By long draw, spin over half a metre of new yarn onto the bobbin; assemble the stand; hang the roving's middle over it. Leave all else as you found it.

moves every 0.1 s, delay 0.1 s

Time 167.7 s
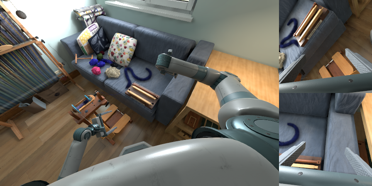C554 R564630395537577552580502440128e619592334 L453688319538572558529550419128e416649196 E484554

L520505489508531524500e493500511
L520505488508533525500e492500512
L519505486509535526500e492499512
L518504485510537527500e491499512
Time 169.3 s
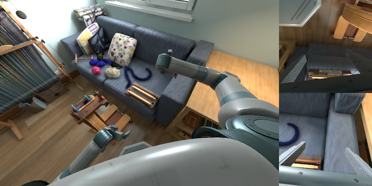C554 R564630395537577552580502440128e619592334 L470694300516590540408499539128e404647210 E484554

L496497482506546530500e489496512
L494496482505545530500e489496511
L493495482505544530500e490496511
L492494483504543529500e490495511
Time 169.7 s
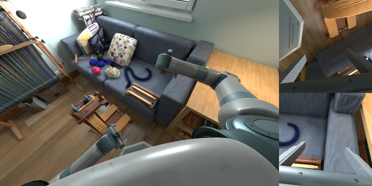C554 R564630395537577552580502440128e619592334 L469693294506591541444469577128e401646214 E484554

L491493484503542529500e490495511
L491493484502540528500e490495510
L490492485501538527500e491495510
L490492486501536526500e491495509
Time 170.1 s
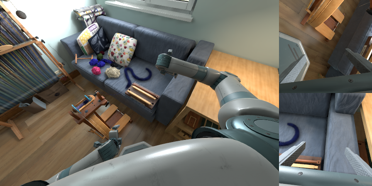C554 R564630395537577552580502440128e619592334 L466691289496590544497456590128e398644217 E484554

L489492486500534526500e491495508
L490491487500533525500e491495508
L490491487499531523500e492496507
L490491489499528522500e492496507
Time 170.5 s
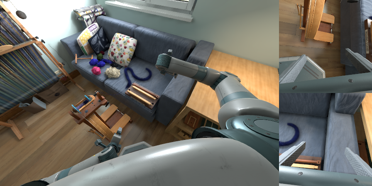C554 R564630395537577552580502440128e619592334 L463689285488587548544461581128e395643219 E484554

L490492490499526520500e492496506
R499498499 L490492490499523519500e493496506
L491492491499521518500e493496505
L492492491499519516500e495496505
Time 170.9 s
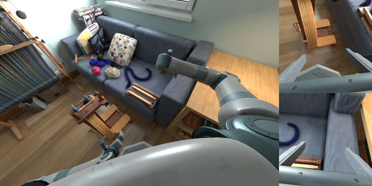C554 R564630395537577552580502440128e619592334 L460686282483584551573476564128e392641221 E484554

L493493492499517514500e495497504
L493494493499515513500e495497503
L494495495499512511500
L495495496499510509500
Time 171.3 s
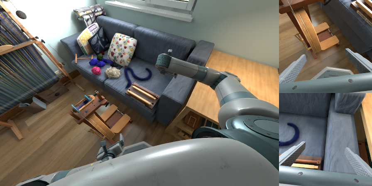C554 R564630395537577552580502440128e619592334 L458684279480582554588490547128e390640222 E484554

L496496496499508507500
L497497497500506505500
L498498497500503503500
hold
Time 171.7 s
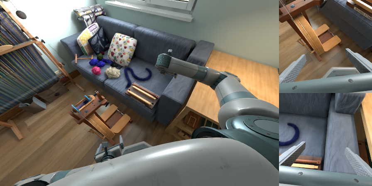C554 R564630395537577552580502440128e619592334 L456682278478580555592499538128e389639223 E484554

hold
hold
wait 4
L500499499 B501499502
B504497510
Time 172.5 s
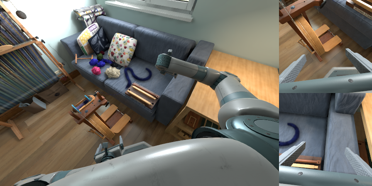C554 R564630395537577552580502440128e619592334 L456682278478580556593500537128e389639223 E484554

B508493523
B514488539
B520483552
B525480563
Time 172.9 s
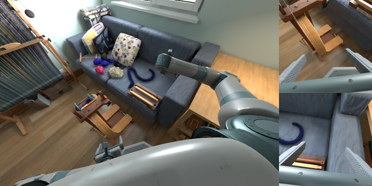C554 R564630395537577552580502440128e619592335 L456682278478580556593500537128e389639224 E484554

B527478571
R500499499 B529477576
B529476578
B529477576
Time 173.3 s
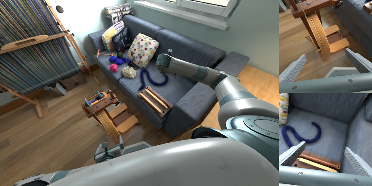C554 R564630395537577552580502440128e618592334 L456682278477580556593500537128e389639223 E484554

B527478571
B524481562
B519484551
B513489537
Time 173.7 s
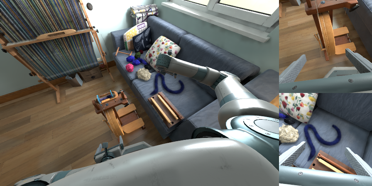C554 R564630394537577552580502440128e618592334 L456682278477580555593500537128e389639223 E484554

B507493522
hold
hold
hold
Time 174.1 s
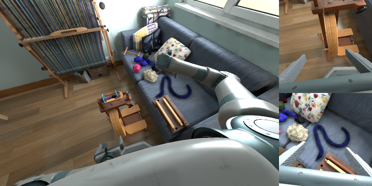C554 R564630394538577552580502440128e619592334 L456682277477580556593500537128e389639223 E484554

hold
hold
R500500499 L500501500
R500504499e499506500 L500505499e500505500
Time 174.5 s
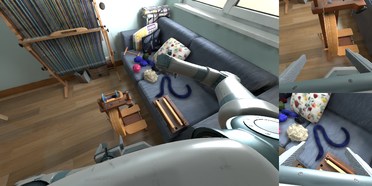C554 R564630395537577552580502440128e619592334 L456682278478580556593500537128e389639223 E484554

R500512498e499513500 L500512499e500513500
R500521499e499522500 L500522499e500521500
R500530499e499528500 L500530499e499525500
R500531500e499530499 L500532499e499527500
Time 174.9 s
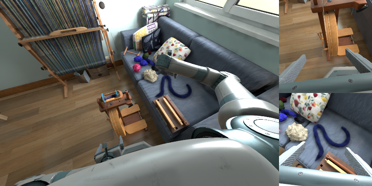C554 R564630395537577552580502440128e619592334 L456683278478580556593500537128e389639223 E484554

R500530499e499529500 L500530499e499527500
R499527499e499528500 L500528499e499527500
R499526499e499527501 L500527499e499527500
R499525499e499527501 L500526499e500527501
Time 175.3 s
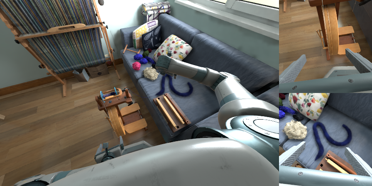C554 R564632395538577552580502440128e619592334 L456684278478580556593500537128e389639223 E484554

R500526499e499527501 L500526499e500527501
R500525499e500527500 L500526499e500527501
R500526499e500527500 L500526499e500527501
R500524499e499527501 L500525500e500527501
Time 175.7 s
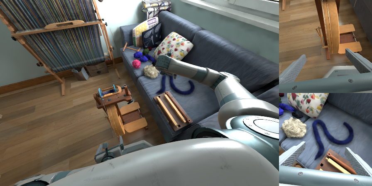C554 R564632395537577552580502440128e619592334 L456684278477580556593500537128e389639223 E484554

R500519499e499525502 L500520500e500528502
R500511499 L500512500
hold
hold
